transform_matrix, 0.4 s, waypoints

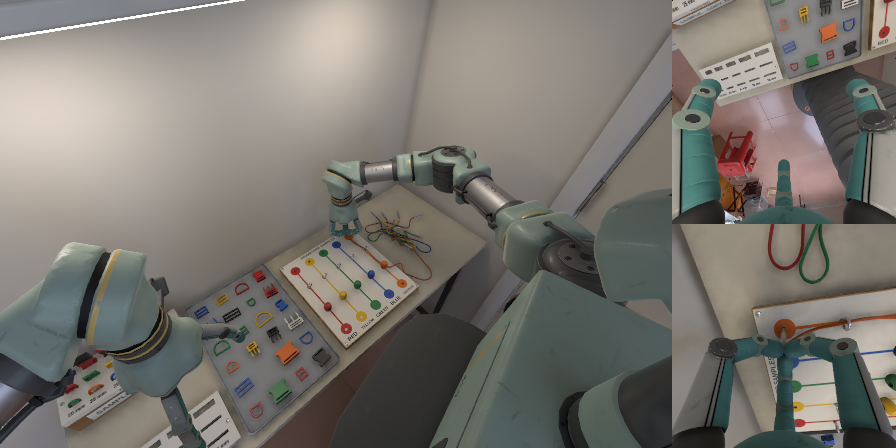R 543 -381 806, -3 -11 -99, -64 76 -7, 1, tips 0 -9 133, 8 4 132, -6 5 131. L 405 171 1070, 0 0 -100, 0 -100 0, 142, tips 0 82 147, 71 -41 147, -71 -41 147. Base. Camera 159 149 1537, 43 -54 -73, -78 -62 -1
right matrix: -0.767 -0.641 -0.029 0.543 -0.635 0.765 -0.113 -0.381 0.095 -0.068 -0.993 0.806; gripper: 0.001; thumb: 0.000 -0.009 0.133; index: 0.008 0.004 0.132; middle: -0.006 0.005 0.131
left matrix: 1.000 0.000 -0.002 0.405 0.000 -1.000 0.001 0.171 -0.002 -0.001 -1.000 1.070; gripper: 0.142; thumb: 0.000 0.082 0.147; index: 0.071 -0.041 0.147; middle: -0.071 -0.041 0.147
base: 0.000 0.000 0.000

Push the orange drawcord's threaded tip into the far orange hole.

right matrix: -0.768 -0.641 -0.021 0.542 -0.636 0.766 -0.096 -0.383 0.078 -0.060 -0.995 0.804; gripper: 0.000; thumb: 0.000 -0.006 0.131; index: 0.005 0.003 0.130; middle: -0.004 0.003 0.131
